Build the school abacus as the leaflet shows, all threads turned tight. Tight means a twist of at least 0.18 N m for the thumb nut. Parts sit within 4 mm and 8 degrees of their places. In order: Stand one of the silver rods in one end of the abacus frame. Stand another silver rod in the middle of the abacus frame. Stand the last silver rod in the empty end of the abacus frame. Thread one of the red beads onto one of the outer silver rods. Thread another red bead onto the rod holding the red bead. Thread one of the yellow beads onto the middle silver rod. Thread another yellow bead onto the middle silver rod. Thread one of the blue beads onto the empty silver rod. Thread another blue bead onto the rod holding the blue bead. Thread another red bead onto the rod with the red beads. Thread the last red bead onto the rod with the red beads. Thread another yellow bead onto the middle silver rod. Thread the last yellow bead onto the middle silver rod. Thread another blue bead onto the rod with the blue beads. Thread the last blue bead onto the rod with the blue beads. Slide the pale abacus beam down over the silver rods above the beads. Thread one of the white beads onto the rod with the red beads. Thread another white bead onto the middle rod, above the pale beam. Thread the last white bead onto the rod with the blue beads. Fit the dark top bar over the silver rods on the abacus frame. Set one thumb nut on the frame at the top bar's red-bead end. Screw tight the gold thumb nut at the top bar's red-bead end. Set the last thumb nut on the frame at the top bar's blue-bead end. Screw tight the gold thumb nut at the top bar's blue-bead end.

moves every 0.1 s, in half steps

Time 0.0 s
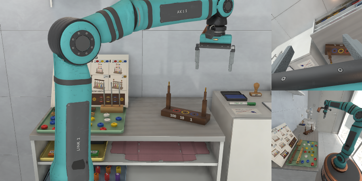C518 R573571527500600500404500527110

R496498499500500500460
R486500509500500500460
R470504524500502500460
R446508545500504500460
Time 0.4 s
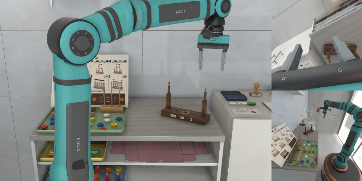C518 R570571530500600500404500527058

R422514566500510500460
R404518582500514500474
R396520590500518500500
R394520592502518500500
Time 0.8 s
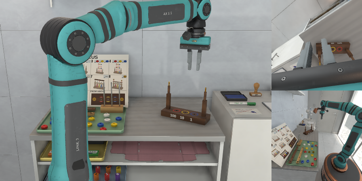C518 R555575544500600499406500535022

R394518592502518500500
R394518592502520500500
R393520594502520500500
R393520594502520500500
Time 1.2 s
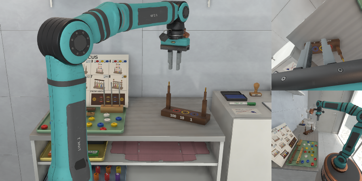C518 R537579559500600499411500545022

R393520594502520500500
R393520594502520500500
R393520594502520500500
R393522594502520500500
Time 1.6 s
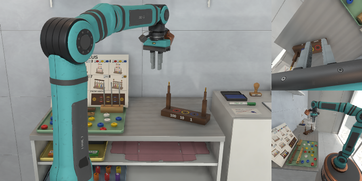C518 R519582575501600500417501556022

R393522594500520500500
R393524594500520502500
R393522594501520502500
R395524592502520500500
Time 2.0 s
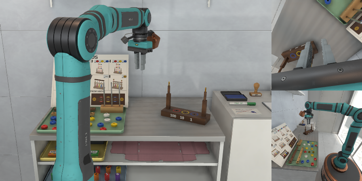C518 R501587592500600499424501565022

R395524592502520500500
R397528593502518500500
R398530591501516502500
R411530577
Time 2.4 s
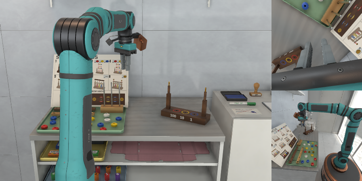C518 R484592607500600500431500573022

R433530558500506502500
R459524535500504500500
R479512518
hold
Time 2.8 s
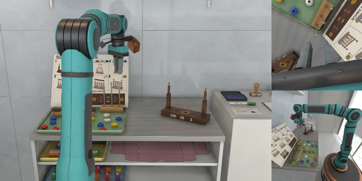C518 R477596614501600500433501574022

R498498500
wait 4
R501496496
hold
hold
hold
R500500498
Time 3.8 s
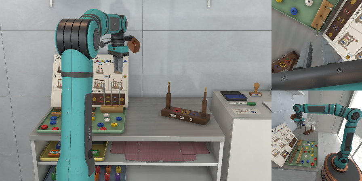C518 R477595614500600500433500574022

R502512499
R505528497
R505552497
R502568499
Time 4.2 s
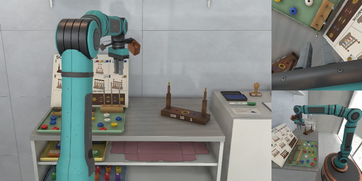C518 R477600614500600500433500574022

R500576498
R500572498
R499558498
R499542498
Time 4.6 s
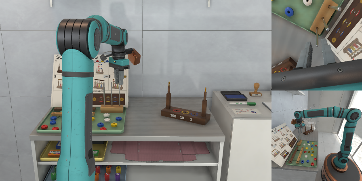C518 R477612614500600499433501574022

R499526498
R500512498
R500504498
hold
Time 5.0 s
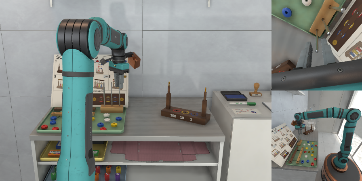C518 R477616614500600500433500574022

R500498498500500500478
hold
hold
hold
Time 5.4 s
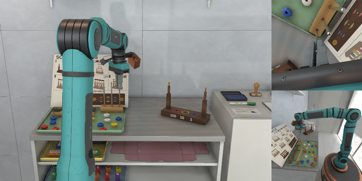C518 R477616614500600500433500574004

hold
hold
R500490498
R500482498
R500472498
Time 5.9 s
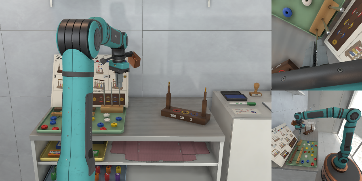C518 R477615614500600500433500574004

R500466498
R500458498
R500454498
R500450498
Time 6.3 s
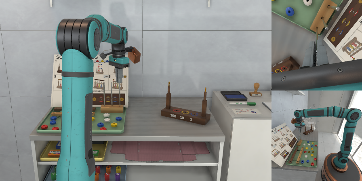C518 R477608614500600500433500574004

R503450497
R520454493500498500500
R542458488
R575468479500494500500
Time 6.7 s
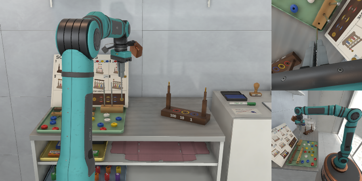C518 R481601612500600500432500574004

R601476473500492500500
R619482467500488500500
R625486466500488500500
R628490465500488500500
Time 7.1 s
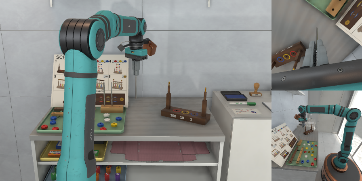C518 R501598608500600500428500569004

R628494465500488498500
R628498465500486498500
R628498465500486498500
R627498467500488498500
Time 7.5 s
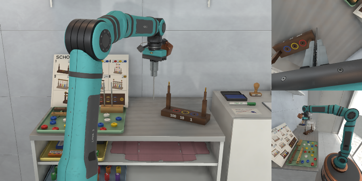C518 R523598602500600500422500563004

R627500467500488498500
R628502465500488500500
R628506465500488500500
R625510466500488500500
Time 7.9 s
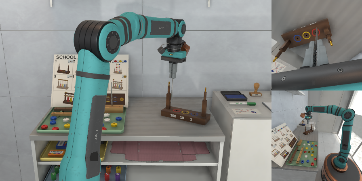C518 R545599597499600500418499557004

R623516466500488498500
R619528467499488498500
R610536471499490498500
R581542478500492498500
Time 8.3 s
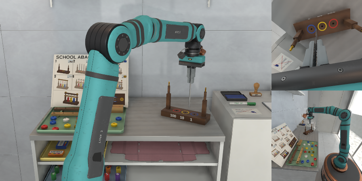C518 R566604592500600500414500552004

R551542486
R521528491
R507514496
hold
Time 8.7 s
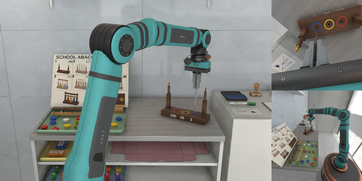C518 R570609590500600500414500551004

hold
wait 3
R496496499
R494496501
hold
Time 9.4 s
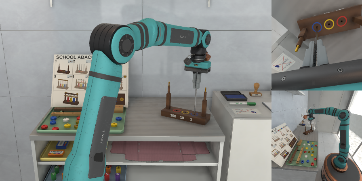C518 R570609590500600500414500551004

R496496499
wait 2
R497500497
R497506497
R496510499
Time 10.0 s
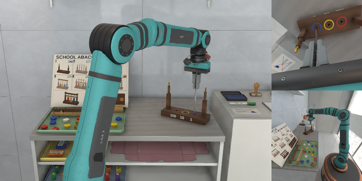C518 R570610590500600500414500551004

R498514500
R498520500
R499526498
R499526498
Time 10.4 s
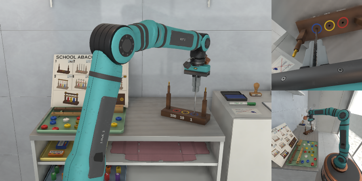C518 R570614590500600500414500551004

R499522498
R498514500
hold
hold
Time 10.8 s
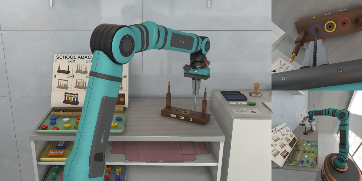C518 R570617590500600500414500551004

hold
R497496497500500500515
hold
hold
hold
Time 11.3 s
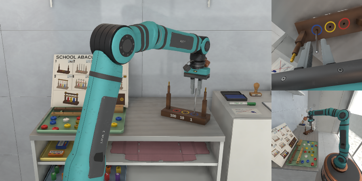C518 R570617590500600500414500551019

R498494500
R498474500
R498450500
R496416499500502500500
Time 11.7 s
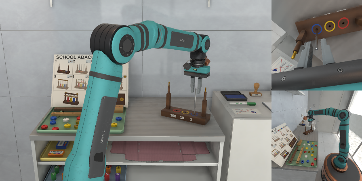C518 R570613590500600500414500551019

R489396502500504500500
R474402504500506500500
R453422509500508500500
R420452516500510500500
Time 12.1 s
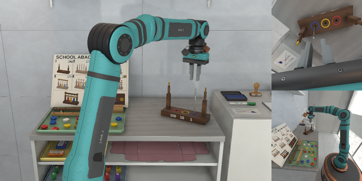C518 R567598591500600500415500553019

R392474523500510500500
R372492527500512500500
R363502529500512500500
R361504530500512500500
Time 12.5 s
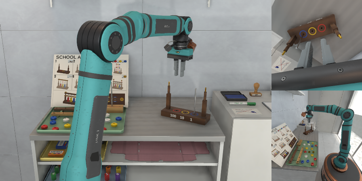C518 R547595596500600500419500559019

R361504530500512500503
R361504530500512500500
R361506530500514500500
R361506530501514502500
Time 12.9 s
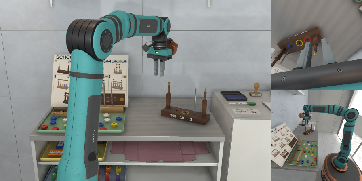C518 R524597601501600500424501565022

R361504528501514502500
R361504528501512502500
R361508530500512500500
R361508530500512500500
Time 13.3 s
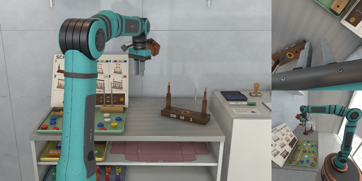C518 R500598606500600500429500571022

R363510531500512500500
R366514527501512502500
R372518527501510502500
R396522522
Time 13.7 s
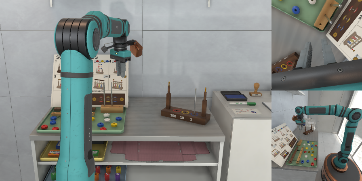C518 R477601611501600500434500575022

R424522517500504500500
R457516508
hold
hold
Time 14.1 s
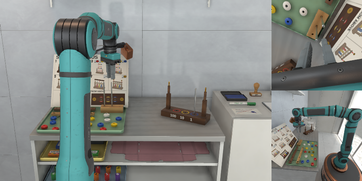C518 R467604614501600500436501577022

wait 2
R500498498
hold
R503498497
hold
R503498497
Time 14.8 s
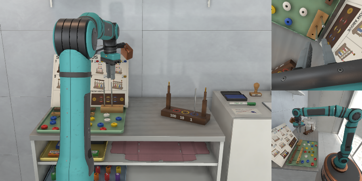C518 R467604614501600500436501577022

hold
hold
R500512498
R502528499
R502546499
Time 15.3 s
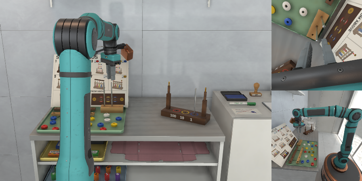C518 R467606613501600500436501577022

R502552499
R500548498
R500538498
R499522498
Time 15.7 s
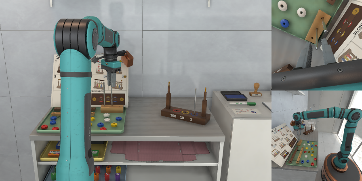C518 R467615614501600500436501577022

R500510498
hold
hold
R500498498500500500477
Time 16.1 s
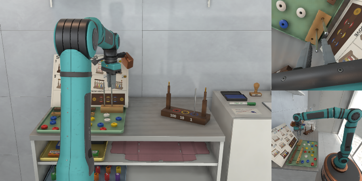C518 R467616614501600500436500577022

hold
hold
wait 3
R500490498
R500482498
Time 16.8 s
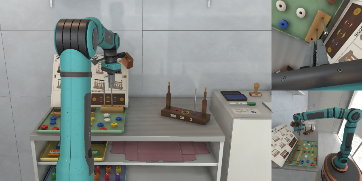C518 R467616614501600500436500577004

R500472498
R500466498
R500458498
R500454498
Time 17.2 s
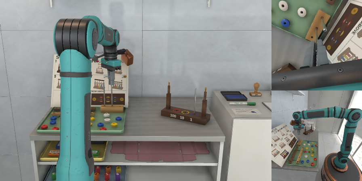C518 R467611614501600500436501577004

R500450498
R503450497
R520452495
R544458490500498502500
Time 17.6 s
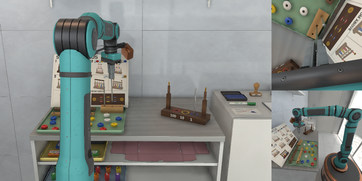C518 R468603613501600500436501576004

R576466483500494502500
R602474477500490500500
R620482473500488500500
R626486473500486498500
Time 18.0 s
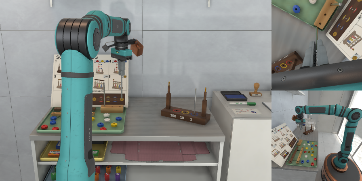C518 R483599611500600500432500573004

R628490471500486498500
R628492471500486498500
R628494471500486500500
R628498471500486500500
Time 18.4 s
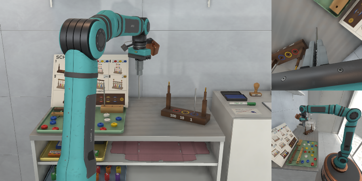C518 R505597606500600500426500567004

R628500471500486500500
R628502471500486498500
R626502471500484498500
R626504471500484498500
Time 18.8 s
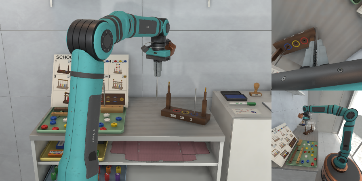C518 R527598602499600500421500561004

R626510473500486498500
R625518475500486498500
R618528479500488498500
R607540485500488500500
